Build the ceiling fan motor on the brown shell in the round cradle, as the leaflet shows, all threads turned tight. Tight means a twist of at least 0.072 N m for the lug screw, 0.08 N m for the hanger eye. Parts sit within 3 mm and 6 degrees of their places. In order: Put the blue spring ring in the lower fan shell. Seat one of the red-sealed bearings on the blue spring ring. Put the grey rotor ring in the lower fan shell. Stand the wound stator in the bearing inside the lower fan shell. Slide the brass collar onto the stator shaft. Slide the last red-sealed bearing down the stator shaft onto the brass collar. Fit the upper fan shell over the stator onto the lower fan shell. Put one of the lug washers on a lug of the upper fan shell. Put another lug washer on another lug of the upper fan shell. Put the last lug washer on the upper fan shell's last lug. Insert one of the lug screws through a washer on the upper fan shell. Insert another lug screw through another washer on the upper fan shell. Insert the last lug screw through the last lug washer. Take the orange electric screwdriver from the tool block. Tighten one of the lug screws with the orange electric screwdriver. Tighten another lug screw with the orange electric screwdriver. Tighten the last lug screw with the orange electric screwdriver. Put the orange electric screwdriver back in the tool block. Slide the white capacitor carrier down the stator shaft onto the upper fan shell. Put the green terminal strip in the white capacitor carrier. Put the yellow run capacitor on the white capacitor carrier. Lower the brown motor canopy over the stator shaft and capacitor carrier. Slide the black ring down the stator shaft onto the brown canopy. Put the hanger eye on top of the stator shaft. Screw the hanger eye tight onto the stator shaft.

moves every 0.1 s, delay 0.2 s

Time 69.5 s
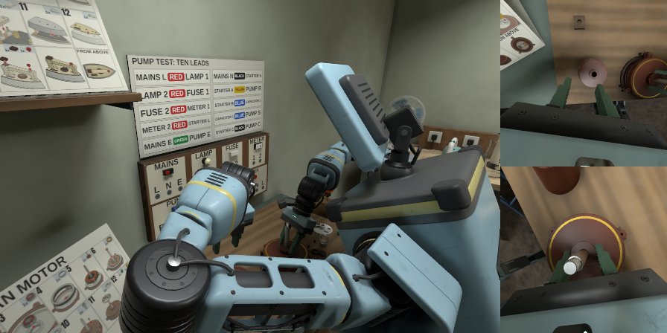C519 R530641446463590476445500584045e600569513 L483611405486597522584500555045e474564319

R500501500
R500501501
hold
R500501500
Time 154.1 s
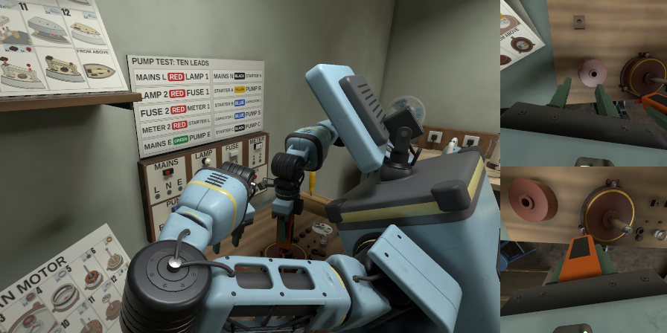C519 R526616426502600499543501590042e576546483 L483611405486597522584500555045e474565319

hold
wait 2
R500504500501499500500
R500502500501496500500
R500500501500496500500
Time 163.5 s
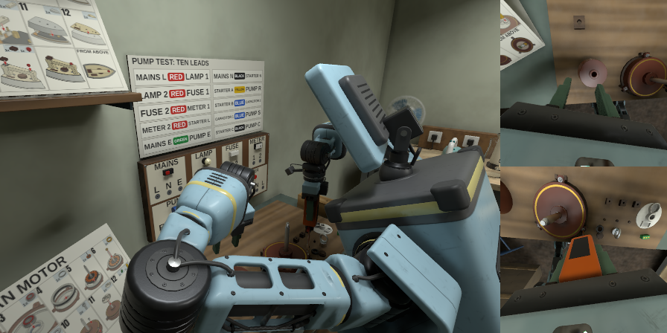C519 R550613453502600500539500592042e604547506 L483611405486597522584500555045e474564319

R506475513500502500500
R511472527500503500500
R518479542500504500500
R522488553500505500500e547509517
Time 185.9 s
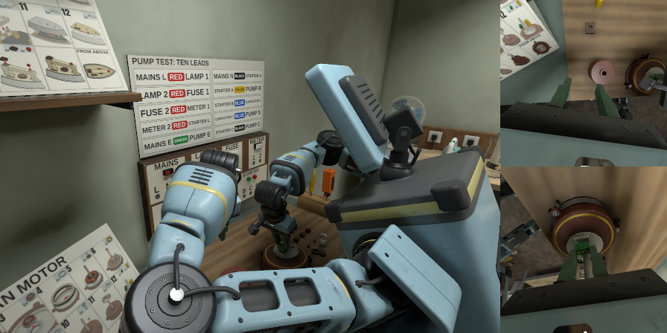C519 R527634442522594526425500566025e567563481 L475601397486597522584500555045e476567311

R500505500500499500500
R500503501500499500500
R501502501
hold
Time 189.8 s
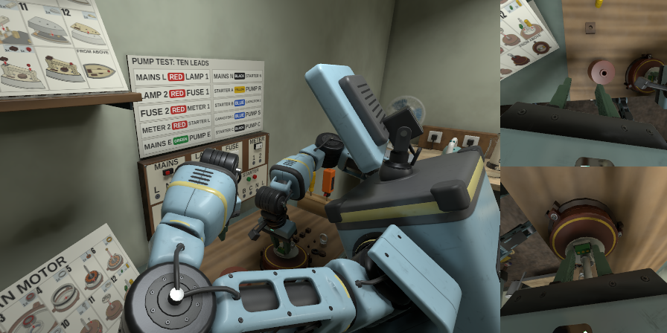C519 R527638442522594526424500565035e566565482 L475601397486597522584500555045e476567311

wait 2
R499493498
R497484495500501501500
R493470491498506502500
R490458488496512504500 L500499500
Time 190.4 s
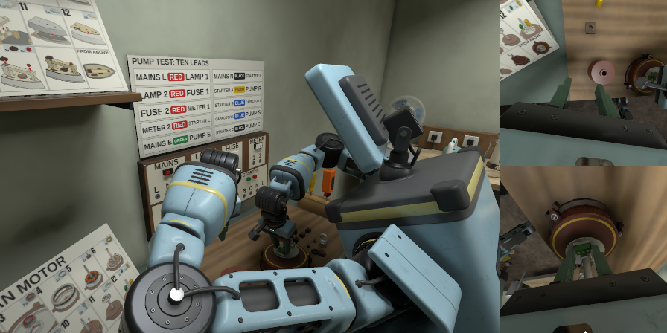C519 R527636442522594526424500565033e566564481 L475601397486597522584500555045e476567311

R493450492495517506500 L501493499
R500450501494520507503 L502487500500498500500
R513460518494523508500 L503486507501491501500
R525474534494525510503e546482542 L500491518503484502497
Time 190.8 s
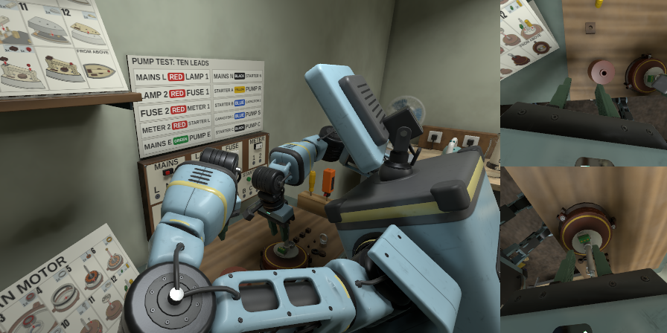C519 R524621438520596518435499576033e568558481 L475600397486597522584500555045e476567312

R531484544495526511500e557487548 L488501535503479503500
R533490546496527511504e562493545 L475511548503475504500
R532494546497527511500e564499540 L468516554503474505500
R532497546498527512500e567502534 L466517554503473505500
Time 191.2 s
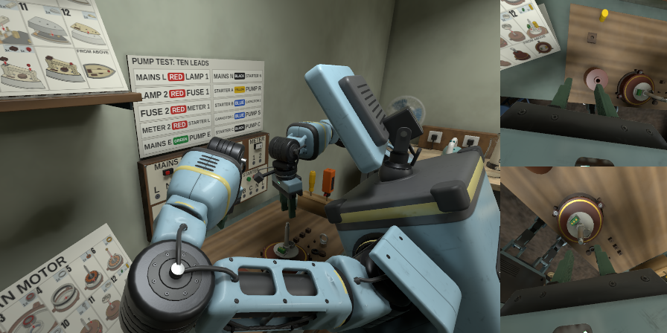C519 R534607453508600503471499596043e594549502 L473597407478595521567500574042e473561325

R533498547500526512500e568504527 L467519553503474505500
R534498548501525511500e567509521 L468523552502477505500
R533499548502523510500e565512515 L469527550501483504500
R532500548503521509503e563515510 L469532547501489503500
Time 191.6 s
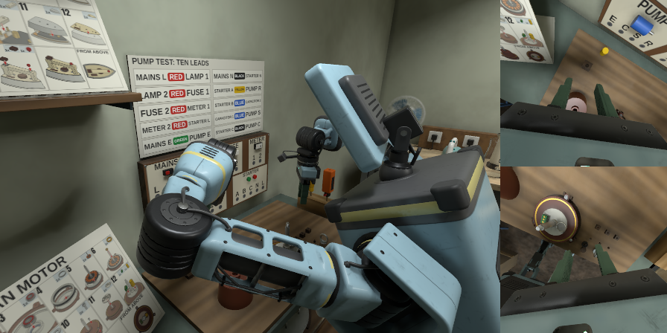C519 R546606470492600501506500600043e616550512 L460603427466593514538500593042e471558344

R531501545503518507500e556517505 L472541540501495502500
R528503539503514506500e547519502 L476548532
R519508526502509503500e530515501 L481553523
R509512512 L486552515
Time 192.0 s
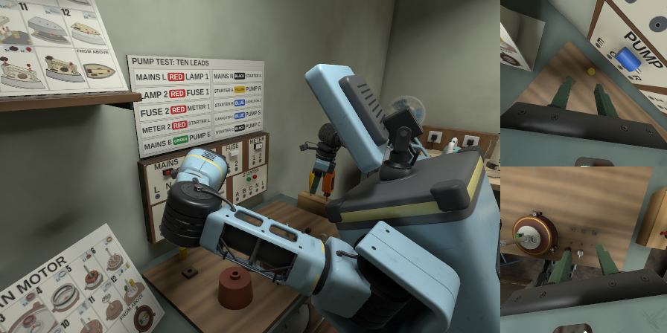C519 R562606493478597509540500592046e648559516 L446620449461592508520500598042e473567370

R502511504 L490543508
R500507501500500500500 L493528504
R500503500 L497515502
L499508501
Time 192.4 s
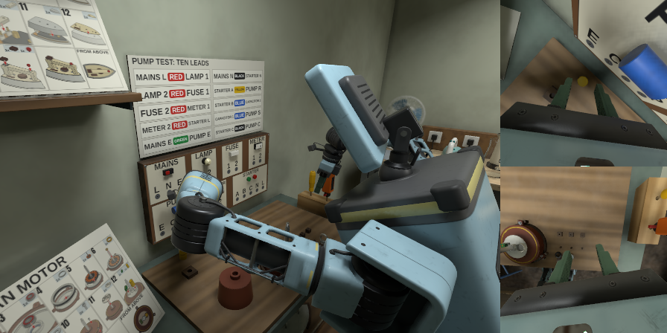C519 R565610498477597511544500590046e651562517 L441639455460591508520500598042e473577376

L499503500
hold
hold
hold
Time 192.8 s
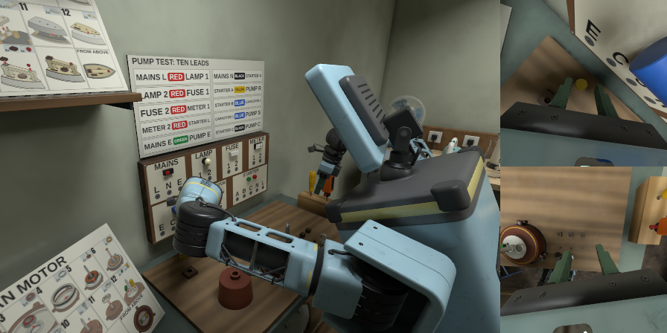C519 R566611498477597511544500590046e651562517 L440642455460591508520500598042e473578376

L500504500
L500508500
L500511499
L500512499
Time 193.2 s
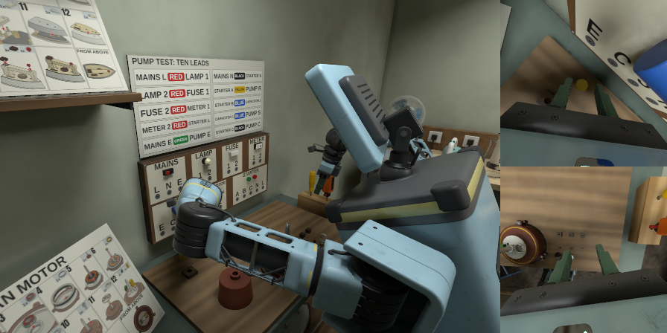C519 R566611498477597511544500590046e651562517 L440643455460591508521500598042e473578376

L500511500
L500509500
L500508500
L500507500
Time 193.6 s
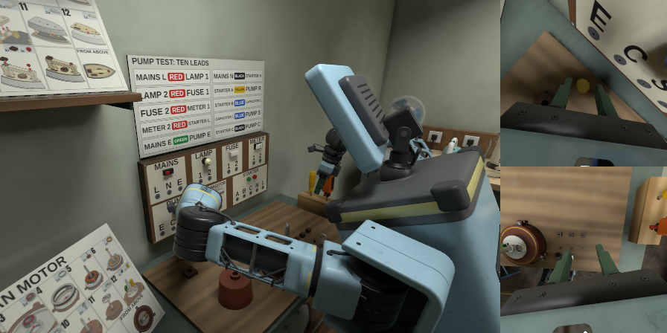C519 R566611498477597511544500590046e651562517 L440648455460591508521500598042e473581377

L500505500
L500503500
hold
hold
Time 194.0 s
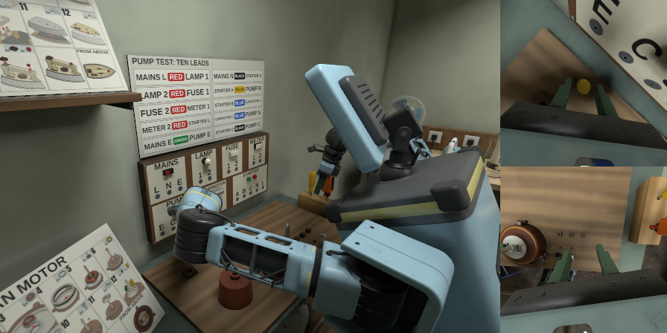C519 R566611498477597511544500590046e651562517 L440651455460591508521500598042e473582377

L500500500500500500460
L500500500500500500460
L500500500500500500460
L500500500500500500473
hold
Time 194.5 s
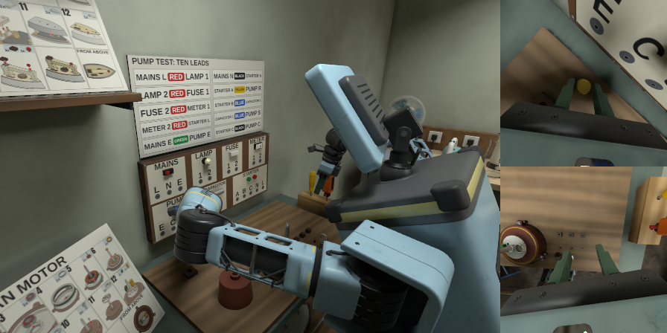C519 R566611498477597511544500590046e651562517 L440651455460591508521500598024e473582377

hold
L500494500
L500488500
L499479501501503500500
L502473501500508499500e499482492
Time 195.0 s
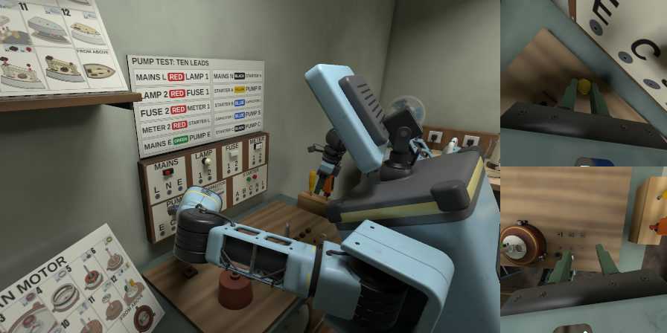C519 R566611498477597511544500590046e651562517 L440648455460591508521500598024e473581377

L512467502500514499500e498479489
L524466504500518500500
L540471507500524500500
L552477509500528500500
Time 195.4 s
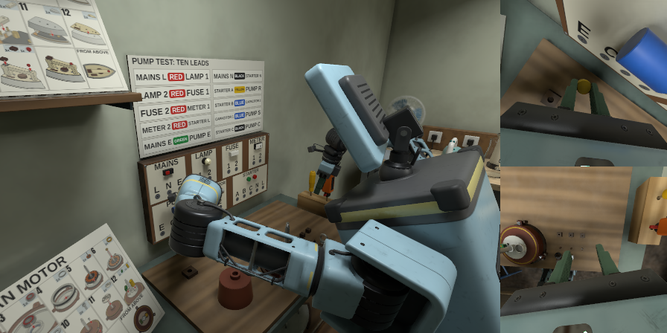C519 R566611498477597511544500590046e651562517 L445635456463591516538500592024e472573372

L558484509500531500500
L560486509500533500500
L561488509500535499500e501493498
L561489509500536499500e502494502
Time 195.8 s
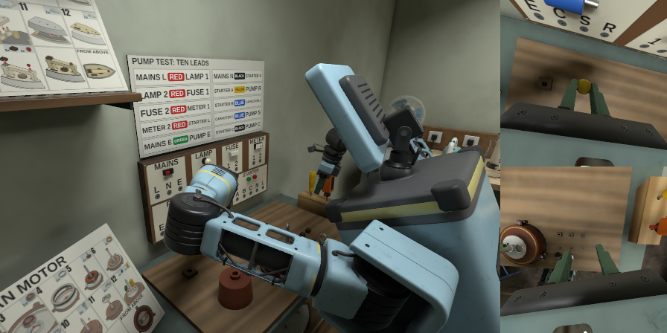C519 R566611498477597511544500590046e651562517 L466628459471591529571500571024e472570368

L562490509500536499500e503495506
L563491508500537499500
R500500500 L563490507500537500500
L562491505500535500500
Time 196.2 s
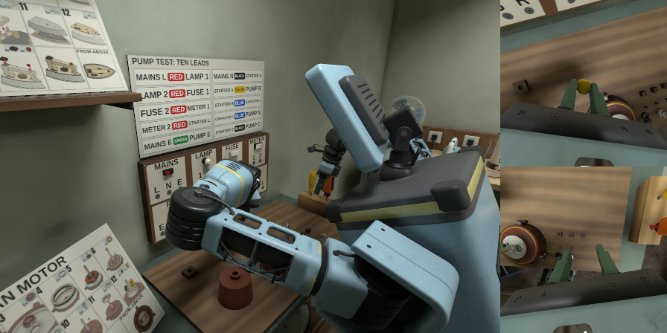C519 R566611498477597511544500590046e651562517 L492623463490591539597500525024e472567369

L562490502500534499500
L561491498500532499500
L554492486500530500500
L543496475500528500500e500500500
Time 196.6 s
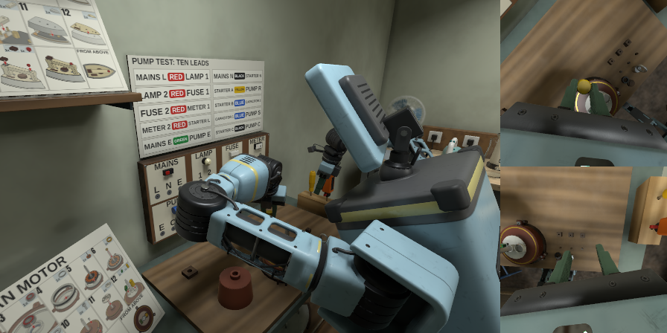C519 R566611498477597511544500590046e651562517 L519619465511591539596500473024e475567376

L524512471500524499500
L507527475500518499500
L500530486499511499500
L499523495
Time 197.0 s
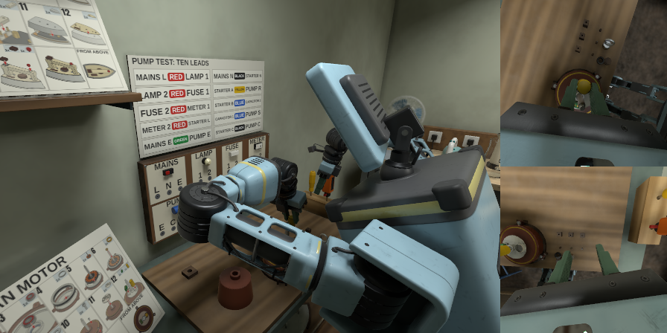C519 R566611498477597511544500590046e651562517 L534623454525591532577500437024e474572375

L500513500500501500500
L500507500
L499503500
hold
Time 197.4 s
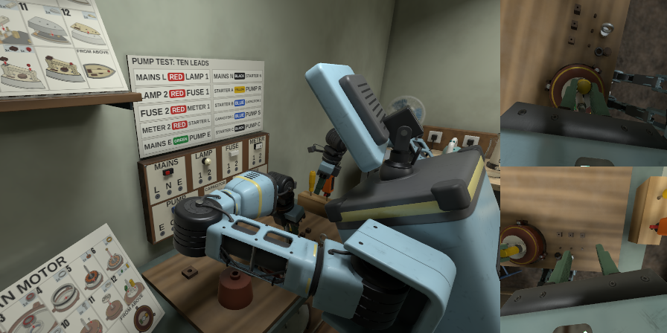C519 R566611498477597511544500590046e651562517 L534630452527591530574500433024e473576375

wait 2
L500501500
L500502500
L500504500
L500505501
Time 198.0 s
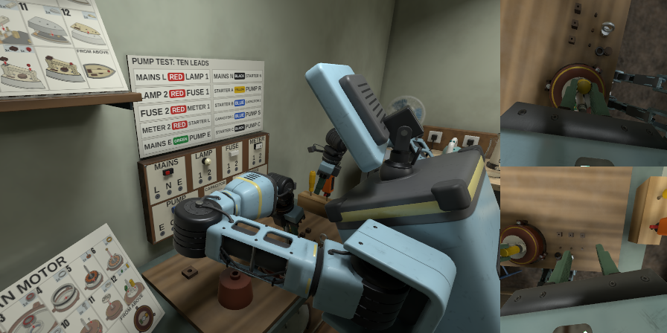C519 R566611498477597511544500590046e651562517 L534630452527591530575500433024e473576375

L500504501
L499503501
L499502500
L500502500
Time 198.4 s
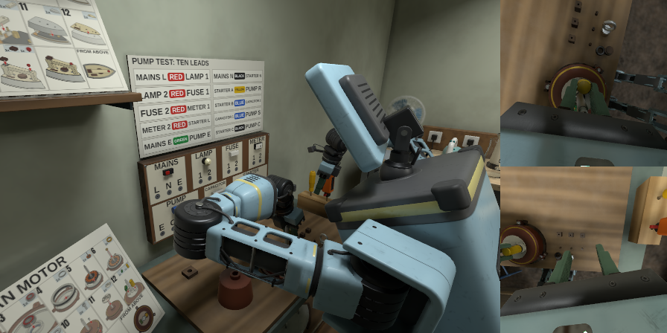C519 R566611498477597511544500590046e651562517 L534632453527591530575500433024e473577375

hold
L500502500
L500503500
L500504500
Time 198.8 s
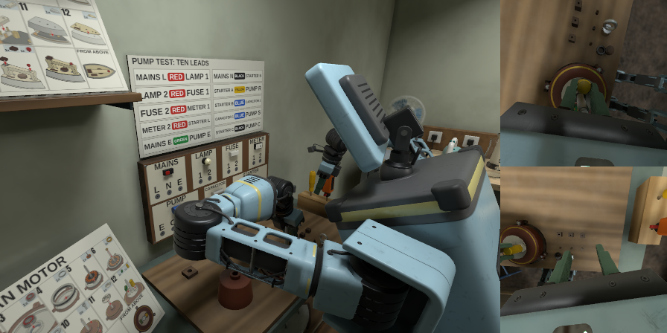C519 R566611498477597511544500590046e651562517 L534633453527591530575500433024e473578375

L500504500
L500503500
L500502500
hold
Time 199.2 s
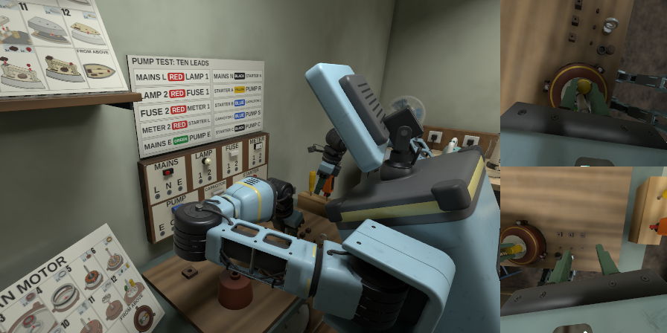C519 R566611498477597511544500590046e651562517 L534634453527591530575500433024e473579375

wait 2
L500501500
L500501500500500500510
L500501500500500500508
hold
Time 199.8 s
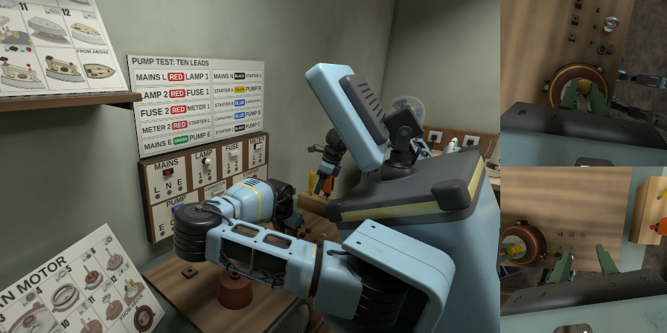C519 R566611498477597511544500590046e651562517 L534635453527591530575500433024e473579375

hold
hold
hold
L499494498
L496486495500499501500
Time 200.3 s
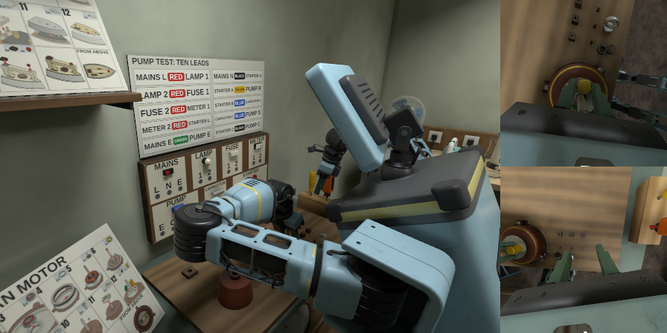C519 R566611498477597511544500590046e651562517 L534635453527591530575500433032e473579375

L491472491498497502500e498479489
L486461486496495503500e499471486
L481457480494492504500e500469481
L474461475493489505507e500470476
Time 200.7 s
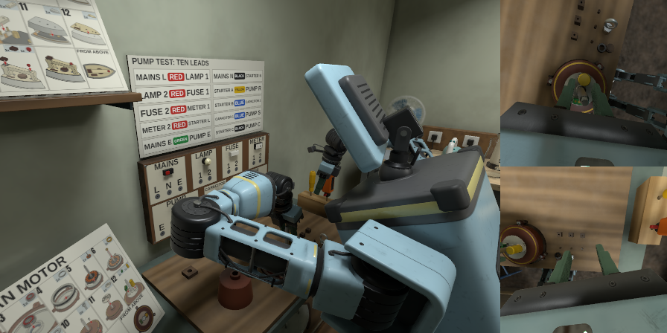C519 R566611498477597511544500590046e651562517 L530624449523593529577500437032e472571371

L465478468491487506500
L458493464490485506506
L456510462489485505500
L455517463488485505500
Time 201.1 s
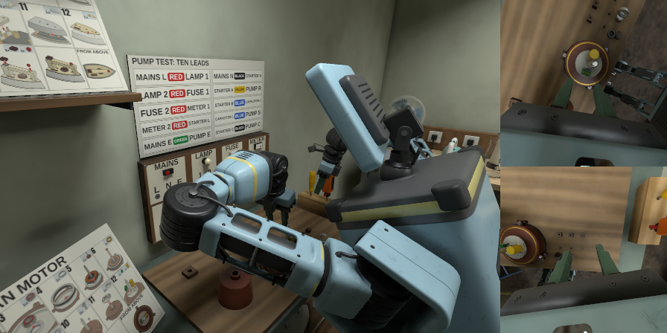C519 R566611498477597511544500590046e651562517 L516614436511597521588500452045e471563359

L457522464489486505500e496506470
L458525465489487504500e497508472
L463525469491489503500e497512475
L470526475493492502500e498511481
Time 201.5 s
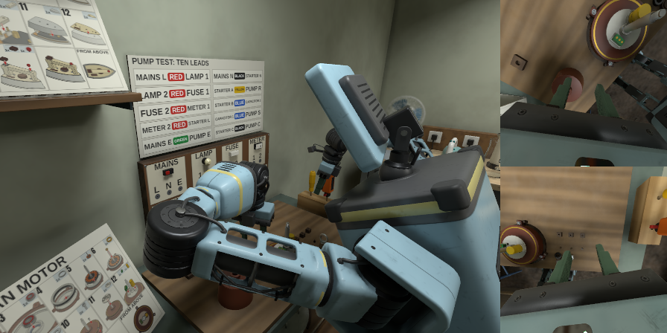C519 R566611498477597511544500590046e651562517 L498622420502600507596500472045e469566345

L482523485496495501500e499508489
L493519494e499508497
L498512498
L499507500
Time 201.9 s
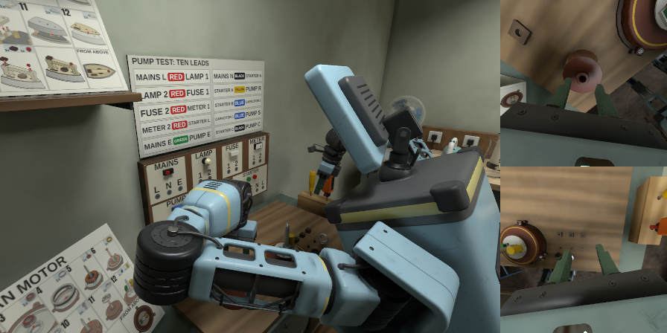C519 R566611498477597511544500590046e651563517 L489632413501600500598499480045e468570340

hold
hold
hold
hold
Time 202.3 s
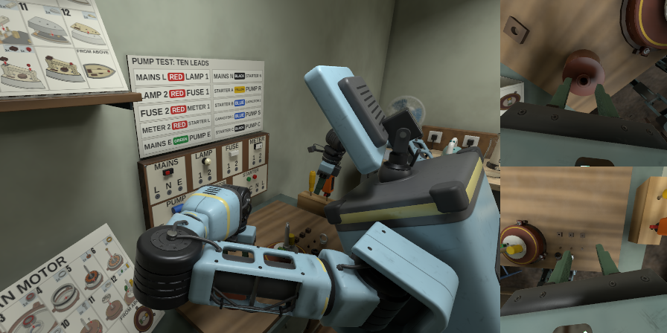C519 R566611498477597511544500590046e651563517 L489634413500600500598500480045e468571340

L500504500
L500508500
L500511500
L500512500
L501511499
L500508500
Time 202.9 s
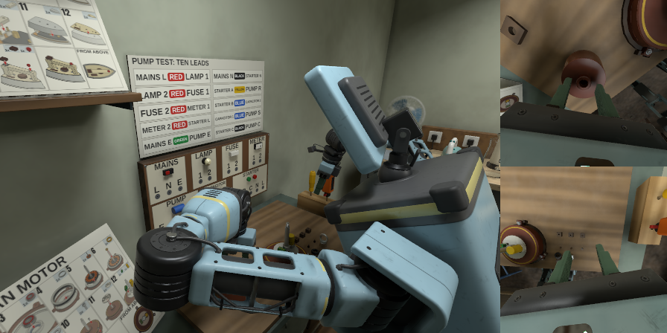C519 R566611498477597511544500590046e651563517 L489637413500600500598500480045e468573340

L500505500
L500503500
hold
hold
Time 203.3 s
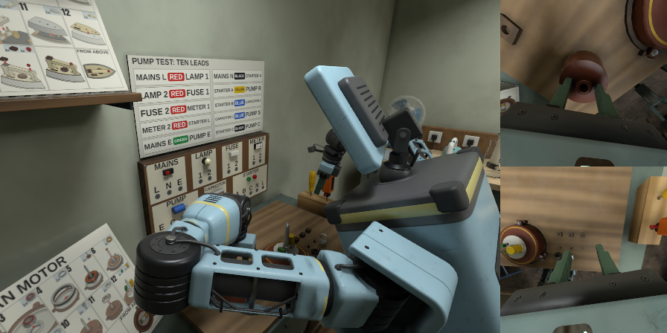C519 R566611498477597511544500590046e651563517 L489640413500600500598500480045e468574340

L500500500500500500460
L500500500500500500460
L500500500500500500462
hold
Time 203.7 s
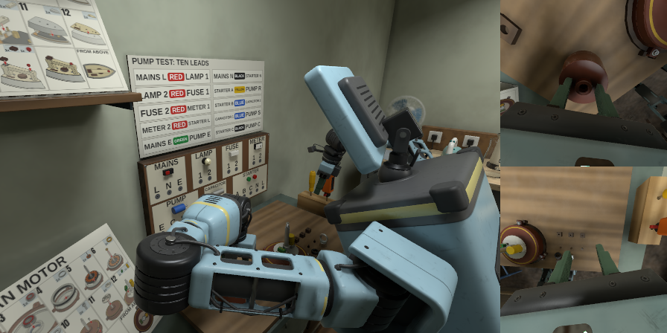C519 R566611498477597511544500590046e651563517 L489641413500600500598500480031e468575340

hold
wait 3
L500493500
L500483500
L500467500500501500500
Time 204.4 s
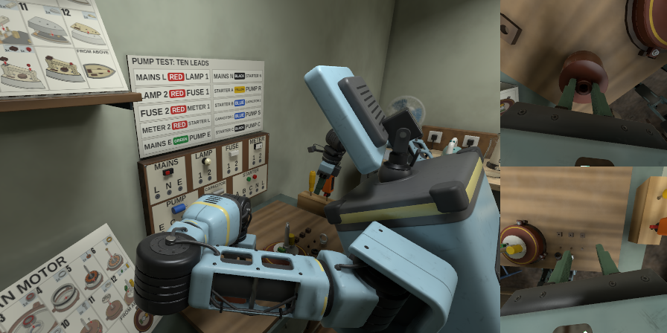C519 R566611498477597511544500590046e651563517 L489640413500600500598500480029e468574340

L500453501500503500500e504478497
L504444504500505500500e506472503
L510443508500505500500
L520450516499505500500
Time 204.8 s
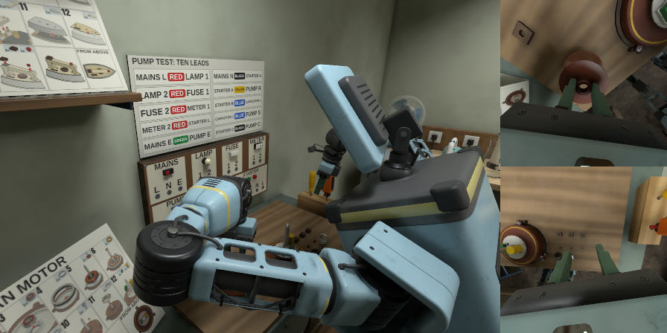C519 R565610498477597511544500590046e651562517 L490621414500600501597500476029e469566340

L528454525500506500500
L535463530500507500500
L539467533500507500500e515474544
L541472535500506500500e519475546
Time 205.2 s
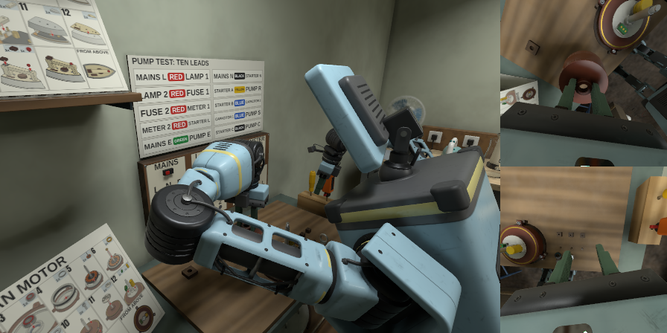C519 R566611498477597511544500590046e651563517 L501601423500600500595500467029e473555352

L542475536500506500500e522478546
L543480537500505500500e524483546
L542486536501505500500e525487543
L533508528501504499500e517499534
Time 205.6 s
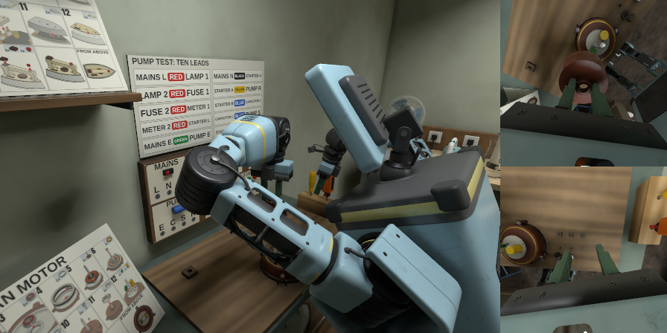C519 R566611498477597511544500590046e651562517 L517591437500600500592500460029e479547367

L522530518500503499500e507510524
L509544508
L502547502
L500537500501500500500
